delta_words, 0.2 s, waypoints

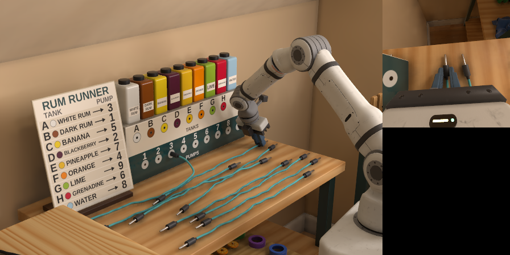R 248 781 1992, 35 87 36, 73 -1 -68, 14. Base. Camera 799, 0 34 94, 100 1 0

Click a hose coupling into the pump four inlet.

R up 7 near 1 close 14 B500500500
